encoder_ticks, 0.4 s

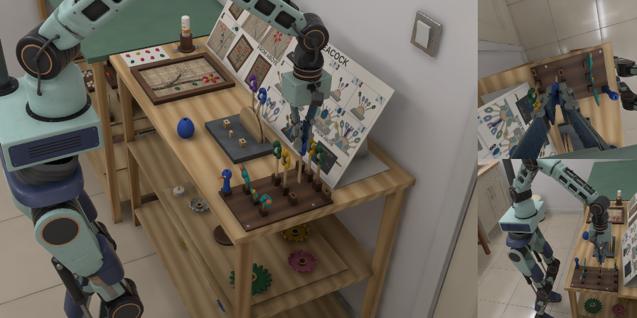R joints 42 43 18 84 -16 55 -109, 522 -294 187, 0 -2 -100, -100 1 0, 8. Torso joints 430. Base. Camera -171 -1305 1066, 37 70 -61, 89 -45 2
2527,2536,2251,3003,1864,2671,806,8,430,0,0,2048

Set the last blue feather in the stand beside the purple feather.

2406,2484,2232,3058,1831,2658,944,0,430,0,0,2048
